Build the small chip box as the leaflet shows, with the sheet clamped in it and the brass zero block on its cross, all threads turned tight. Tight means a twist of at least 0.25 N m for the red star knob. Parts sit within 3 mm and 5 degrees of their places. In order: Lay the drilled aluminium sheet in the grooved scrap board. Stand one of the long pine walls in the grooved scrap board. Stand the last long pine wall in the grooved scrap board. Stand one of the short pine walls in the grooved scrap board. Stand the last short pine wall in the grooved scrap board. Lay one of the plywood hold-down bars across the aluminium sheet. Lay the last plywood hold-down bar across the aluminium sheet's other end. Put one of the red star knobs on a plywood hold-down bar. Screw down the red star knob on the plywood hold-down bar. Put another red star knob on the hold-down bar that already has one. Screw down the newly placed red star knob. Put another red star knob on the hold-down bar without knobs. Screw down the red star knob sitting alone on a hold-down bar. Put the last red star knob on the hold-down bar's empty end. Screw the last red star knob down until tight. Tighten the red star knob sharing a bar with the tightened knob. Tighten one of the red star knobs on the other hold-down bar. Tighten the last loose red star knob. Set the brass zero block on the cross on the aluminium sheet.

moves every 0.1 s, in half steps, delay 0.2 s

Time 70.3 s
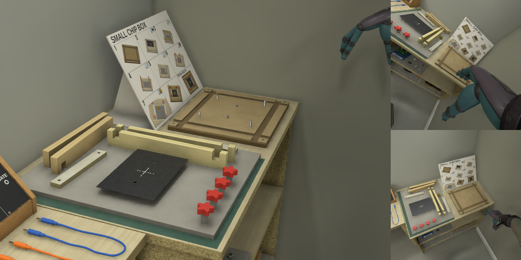C524 R618591579500600500407500536096t515488623i521606624m504606625r487607622l472604602e669478514

hold
B503498500
B510491500
R499500501 B520482501
R497502506 B530474501
B538467501
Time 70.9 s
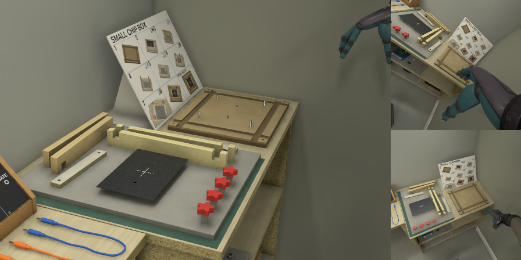C524 R617590581500600500407500536096t515488623i521606624m504606625r487607622l472604602e668478516

B544462501
B547459502
B548459502
B546460501
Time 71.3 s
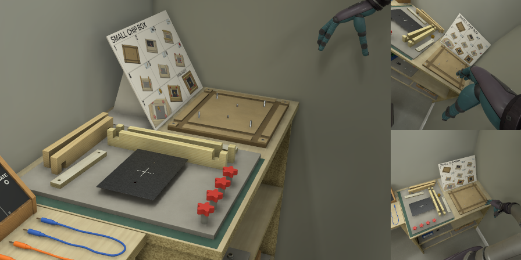C524 R606590602500600500406500535096t515488623i521606624m504606625r487607622l472604602e659478534

B542464501
B536469501
B529475501
B520483500
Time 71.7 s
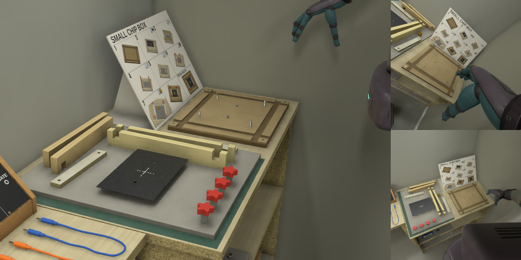C524 R593591624500600500406500535096t515488623i521606624m504606625r487607622l472604602e646478557

B510492500
hold
hold
hold
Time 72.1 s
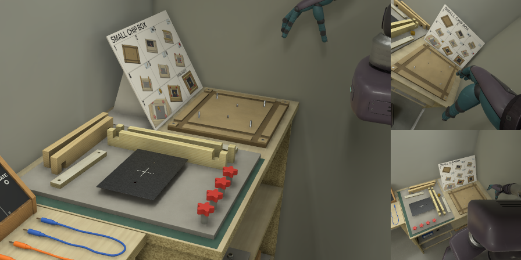C524 R588591633500600500406500535096t515488623i521606624m504606625r487607622l472604602e640478567

hold
hold
hold
hold
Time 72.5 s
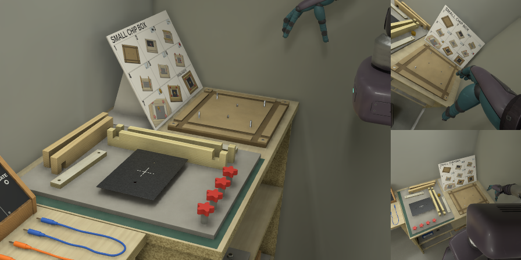C524 R588591632500600500406500535096t515488623i521606624m504606625r487607622l472604602e640478567

hold
E512501
E537502
E564503
E579504
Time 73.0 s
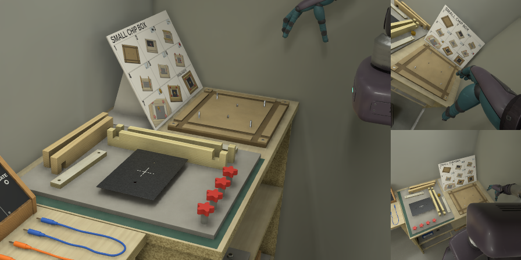C524 R588591632500600500406500535096t515488623i521606624m504606625r487607622l472604602e640478567

E571504
E546503
hold
hold
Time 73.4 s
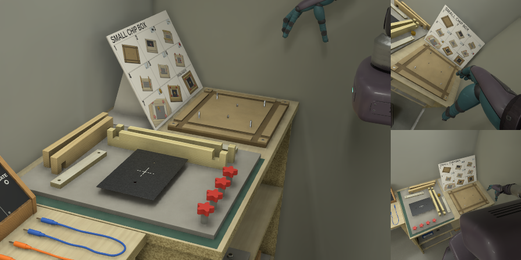C524 R588591632500600500406500535096t515488623i521606624m504606625r487607622l472604602e640478567

hold
hold
hold
hold
hold
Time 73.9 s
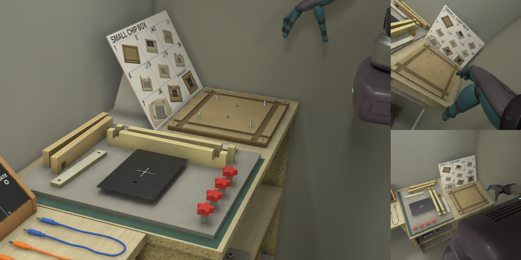C524 R588591632500600500406500535096t515488623i521606624m504606625r487607622l472604602e640478567

Rr500497501
Ri501500500m501500500r500476499l501488505
Ri502500500m502500500r501442481l504457504
Rr502439455l507437481
Ri502500500r503461449l506449456
Rl503476456
Rl500498475
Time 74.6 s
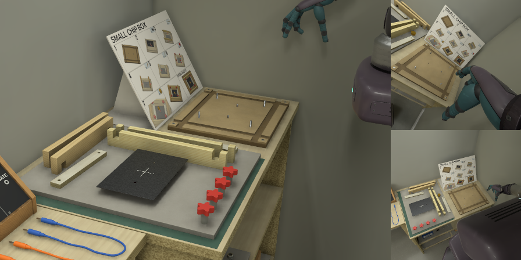C524 R588591632500600500406500535096t515488623i523605624m506606625r488551604l476562606e640478567

Rl500500494
R495500493t500508501i500489501m500492500r500500496l500501496
R480504482499500498500t500512501i500485501m500488500
R455510464498500494500t500514501i500487500m500488500
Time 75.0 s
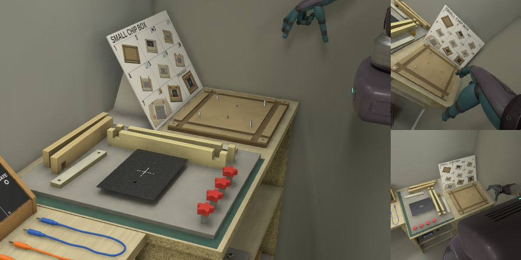C524 R588591632500600500406500535096t515488623i524605624m506606625r490540569l478538562e640478567

R426516439496500491500t500512500i500489500m500488500
R399522420497500486500t500513500i500488500m500488500l501500500
R381526402496500484500t500513500i500487500m501488500
R371528395495500483500t500513500i500488500m501488500
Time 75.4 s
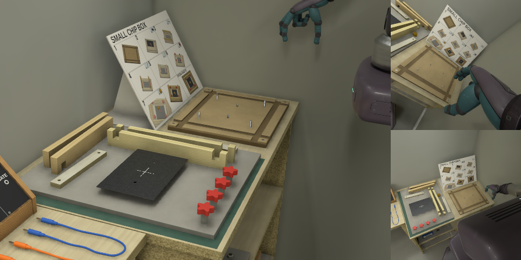C524 R582592627502600499406503535074t515502624i524589625m506593625r490540566l478539559e636477567

R370528391493500483500t500511500i500488500m500488500e404494491
R369528393493500483500t500509500i500489500m500488500e402500492
R368530392493500483500t500509500i500495500m500489500e398506494
R367530390495500483500t500502500i500497500m500495500e390512490
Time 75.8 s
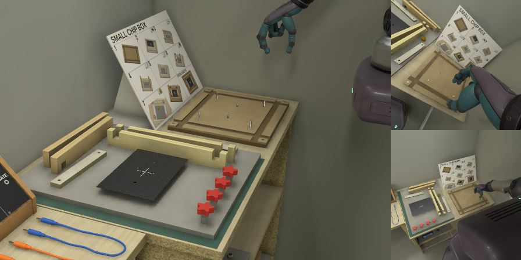C524 R563597611512599496407513534043t515518624i524573626m507577625r490540566l479539559e623475565

R365528390495500483500t500503500m500496500e384516484
R367528390496500484500t500502499i500498499m500498499
R367530390494502485500t501514497i499493498m500493498r500501498l500500499
R366530388493502483500t500504499i500498499m500498499r500501500l500500501
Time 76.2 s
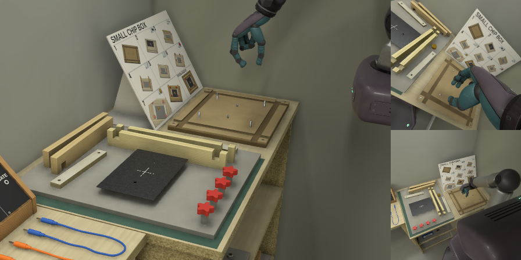C524 R542602594522597492409523533029t515524624i524567626m506568625r490540566l479539559e605477564

R366530386493502483500t501512497i499494499m500494498r500500498l500500499
R366530386495500483500t499495501i500504501m500503501r500500501l500500501
R366530388495500483500
R366530388495500483500t499493502
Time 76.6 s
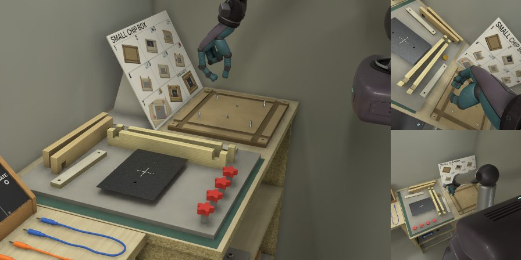C524 R520607576531594488412533533016t516532623i523563624m506563624r490541565l479539559e585482558

R366532388493500483500
R366532388493500483500
R367532390493500483500
R369532389494500485500
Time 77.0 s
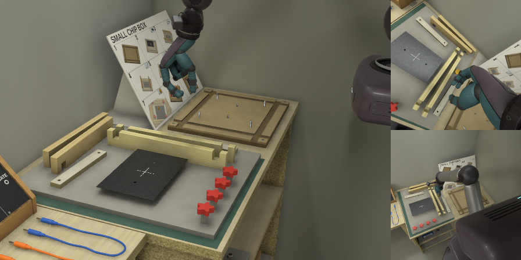C524 R498612558541590485416543532023t515528624i523566625m506566625r490541566l479539560e566492550

R373534394494500485500
R377536399494500485500
R402560419496500489500
R431586442495500493500
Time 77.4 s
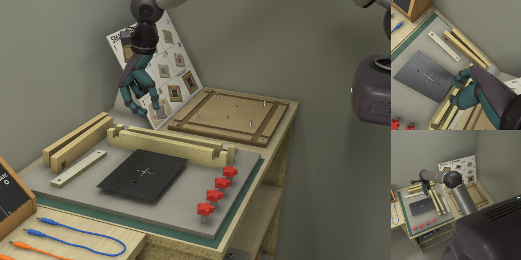C524 R476617540549585482420553530024t515527624i523566625m506566625r490541566l479539560e549511543

R463594467497500497500
R483582485
R496552495
R502526499
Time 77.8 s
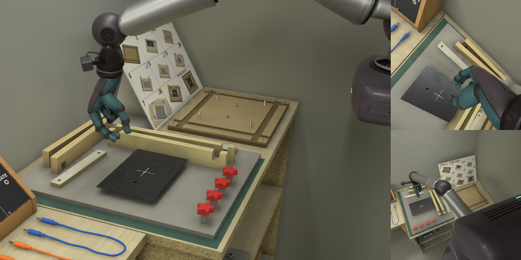C524 R463629528555581480424558528024t515527624i523566625m506566625r490541566l479539560e538534537

hold
hold
hold
hold
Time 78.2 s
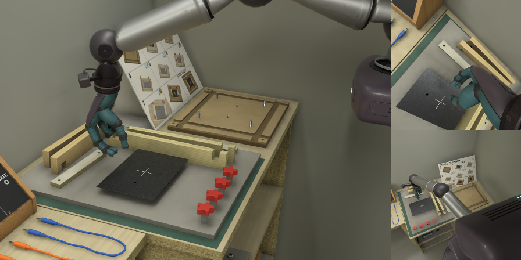C524 R462636527555581480424558528024t515527624i523566625m506566625r490541566l479539560e537540536

hold
hold
R505496502
hold
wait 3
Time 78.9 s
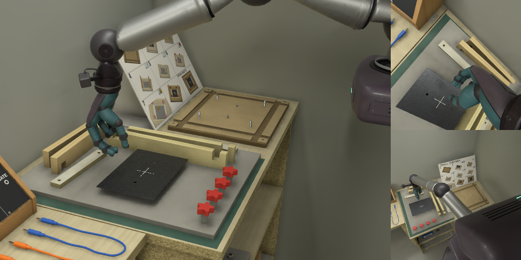C524 R462636528554581480424558528024t515527624i523566625m506566625r490541566l479539560e537540537

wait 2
R504516505
R503534507
R503552507
R503556507
R504550505
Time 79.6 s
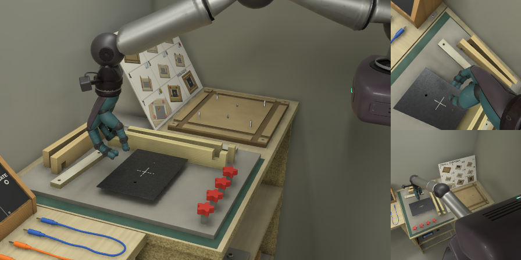C524 R462639528555581480424558528024t515527624i523566625m506566625r490541566l479539560e537541537

R505536502
R506520500501502502500
R508510499
R514502497
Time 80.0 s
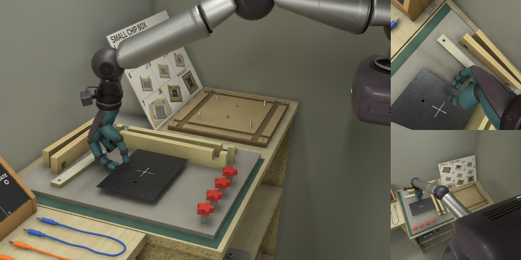C524 R463647529555581480424558528024t515527624i523566625m506566625r490541566l479539560e536547537

R516498496500500500500
R517498495
R517498495
R516498496
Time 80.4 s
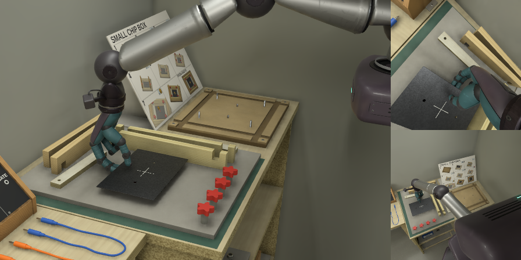C524 R464648528554582480424558529024t515527624i523566625m506566625r490541566l479539560e536546537

R514498498
hold
hold
Ri501499500
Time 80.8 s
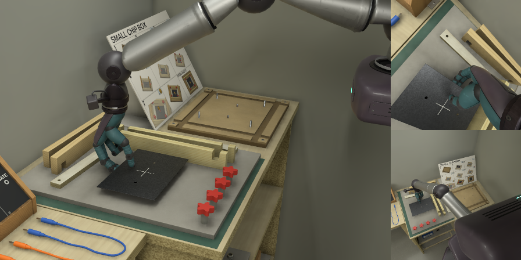C524 R466648527554581480424558529024t515527624i523567625m506566625r490541566l479539560e536543536

Rt500505500i500501500m500495500
hold
hold
Rt500503500m500501500
Rt500503500
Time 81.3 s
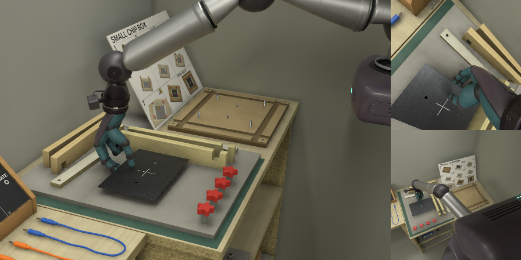C524 R467648527554581480424558529020t515531624i524568625m507563625r490541566l479539560e537543536

Rt500503500
Rt500503500
Rt500503500
Rt500503500
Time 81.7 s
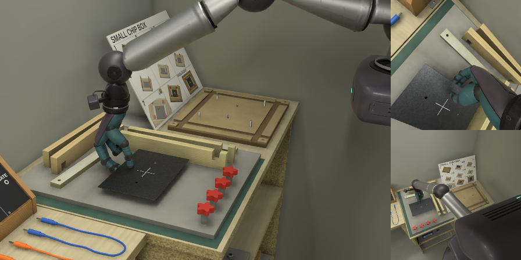C524 R467648527554581480424558529016t515535624i523568625m507565626r490541566l479539560e537543536

Rt500503500
Rt500503500
Rt500503500
Rt500503500
Rt500499500m500498499
Rt501506497i500497499m500495498r500500499l500500499
Rt502514494i499493498m499492496r500500497l501500497
Rt502518492i499491498m499490496
Rt501515494r500500497
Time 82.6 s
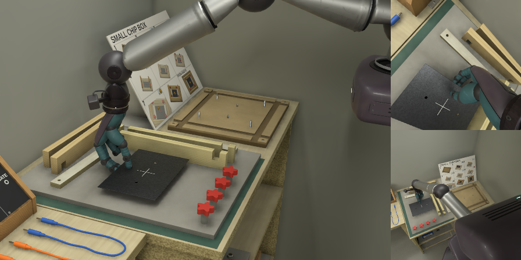C524 R467648527554581480424558529011t515540624i523568625m507564625r490541566l479539560e537543536

Rt502513495r500500497l501500497
hold
Rr500500497
Rr500500497l500500498
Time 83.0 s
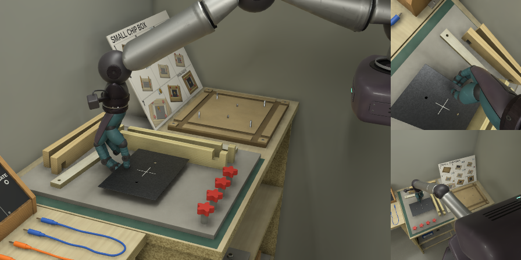C524 R467648527555581479424558529005t515544622i523565625m506562625r490540562l479539556e537543537

hold
R504492500
R506480500t501512495i499493498m500491496r499501498l500501498
R512460497
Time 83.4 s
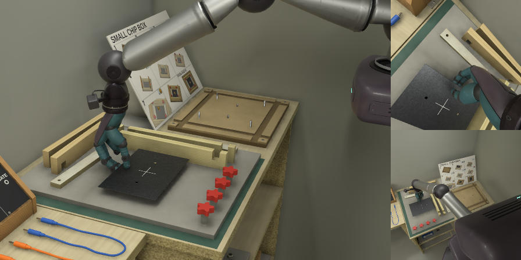C524 R467648527555581479424559529005t515544622i523565625m506562625r491540559l479539553e537543537

R517440495
R527422491
R540408486t501510496m499492497r500502499l500501499
R553398483m499492497
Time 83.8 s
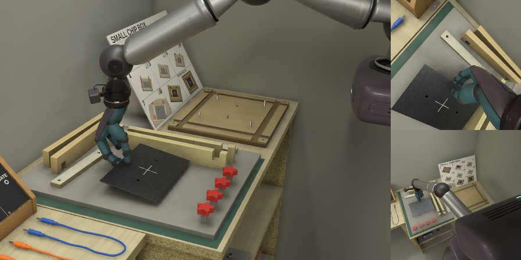C524 R468643527555581479424558529001t515546622i523562624m507561624r490541557l479540552e538538536

R563396479i500497499e547388498
R565392478l500501500e553392498
R559390481e556402499
R553394498t501510496
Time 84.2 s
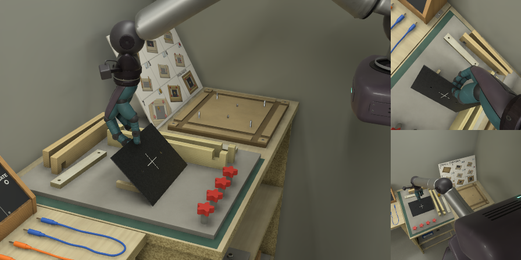C524 R475628524554582480424558529000t515547622i522560623m506559624r490543556l478541551e543520536

R547406526i500496499
R548430560
R552458587
R558482602
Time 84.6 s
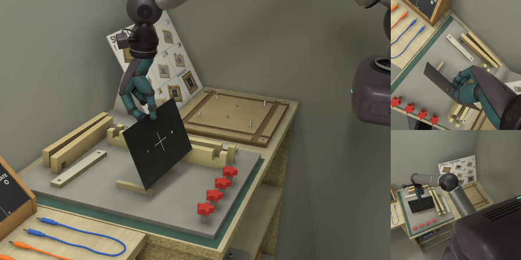C524 R484611523554582480423557529000t515546622i523561623m506558624r490543556l478542551e553505536

R563494608
R564496610
R564498610
R564498610
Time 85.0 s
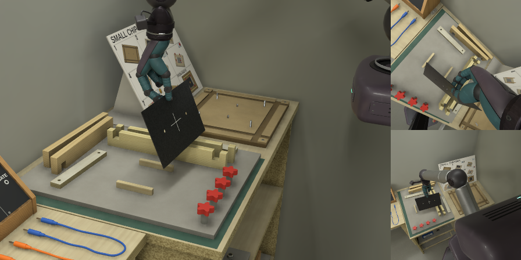C524 R492606538554582480424558529000t516546622i523561624m506558624r490543556l478542551e560497544

R564498610
R564498610
R564498610
R564498610t499511496m500494498
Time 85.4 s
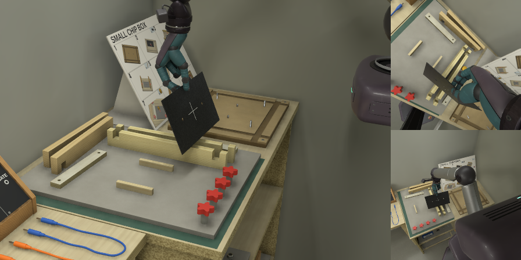C524 R502606556554582480424558529000t516546622i523561624m506558624r490543556l478542551e566493552

R562498611
R564498610
R563496608
R563498608t499512495i499495499m500493497
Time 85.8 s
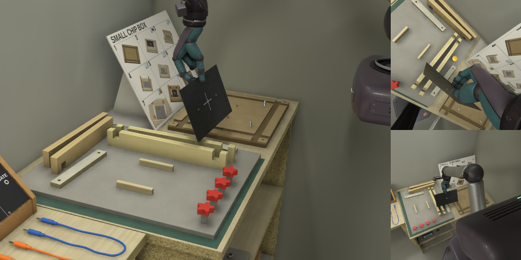C524 R512606573554582480424558529000t515546623i523561624m506558624r490543556l478542551e571491559

R563498608
R563498608
R563498608
R563498608
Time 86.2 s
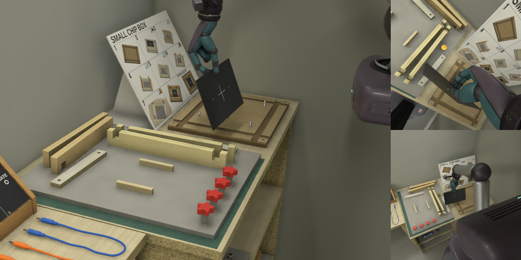C524 R522606591554582480424558529000t515546623i523560624m507558624r490543556l478542551e577490567

R562498611
R561500609
R562502606
R555514594
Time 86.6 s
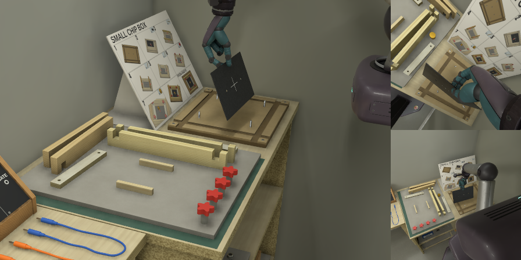C524 R531606609554582480424558529000t515546623i523560624m507558624r490543556l478542551e581492575

R544534573
R530548548i500494498m499492497
R516550524
R508538510
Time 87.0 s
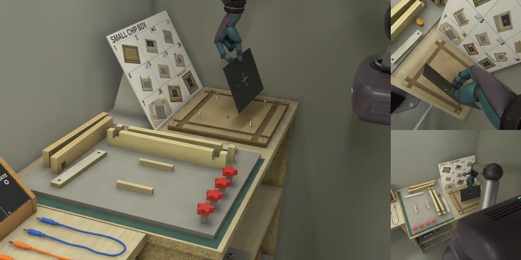C524 R540608625554582480423558529000t515546623i523560624m507558624r490543556l478542551e585495583

R503520501
hold
hold
hold
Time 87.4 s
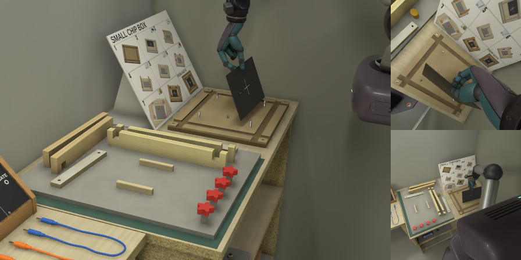C524 R542616628554582480424558529000t515546623i523560624m506558624r490543556l478542551e583499586

hold
hold
R501498497
R500498496
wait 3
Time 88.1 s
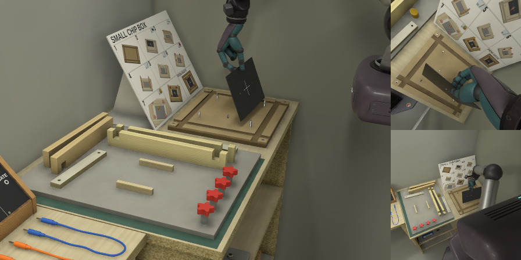C524 R542616628554582480424558529000t515546623i523560624m506558624r490543556l478542551e583499586

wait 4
R505508496496490501500
R510518494494482502500
R510526494494480500500
R509530494494484500500
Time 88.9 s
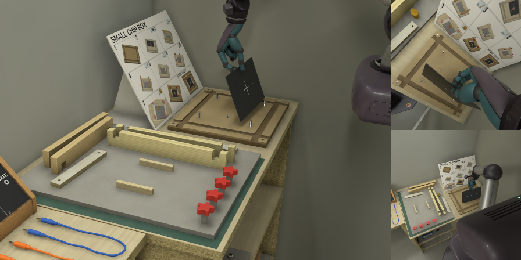C524 R542616628554582480423558528000t515546623i523560624m506558624r490543556l478542551e583499587

R497526499
R486520503500498500500
R473518509
R463520511502502499500
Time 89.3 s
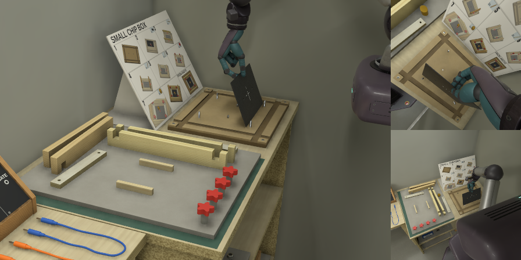C524 R543621627556581483421558518000t515546623i523560624m506558624r490543556l478542551e584502590

R458528513502504499500
R457534515
R457538515503504501500
R458542515503504501500
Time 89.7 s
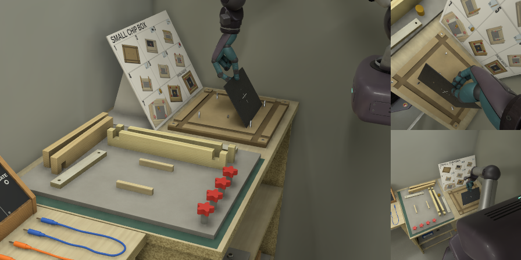C524 R538624629556581483421558519000t515546623i523560624m506558624r490543556l478542551e580507591

R462544513504504500500
R466548512504504499500
R471550509
R477550507502504499500
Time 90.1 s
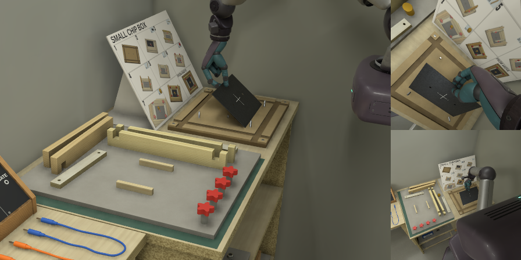C524 R531631632555581482422558522000t514547623i523560624m506558625r490543556l478542551e574515593

R483542505
R486534503
R493520503
Ri499492497m499490495
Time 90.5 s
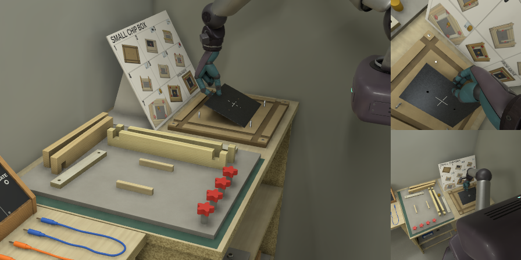C524 R526639634556581482423559524000t514547622i523561624m506559625r490543556l478542551e570523595

hold
hold
hold
R501500497501500502500
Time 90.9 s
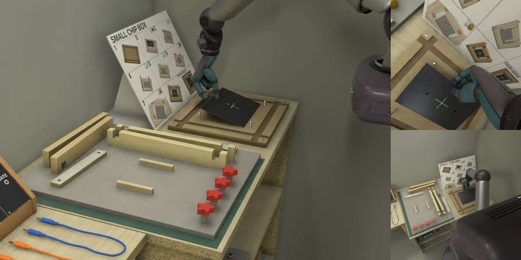C524 R525642634556581482423559524000t514547622i524561624m506560625r490543556l478542551e568526595

Rt501510496m500489495
hold
R502498499
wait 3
R506498498
R509500496
R509504496
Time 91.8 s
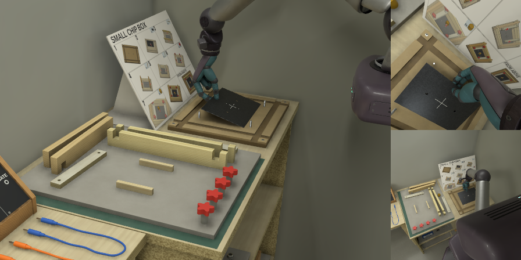C524 R525642634556581482423558525000t514547622i524561624m506559626r490543556l478542551e568526595

R506508498
R500512500
R498516501
R497516499
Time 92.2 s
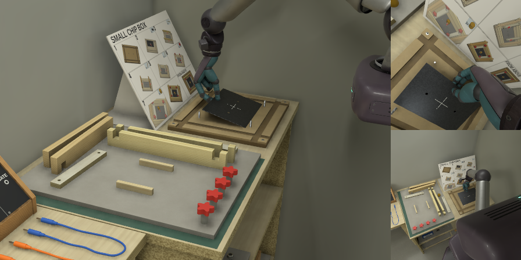C524 R526643634556581482423558525000t514547622i524561624m506560626r490543556l478542551e569526595

R497516499
R500516500t501509497i498490497m499488494
R500514500t501507497i498492497m500491495
Rt500502499i500497499m500497498
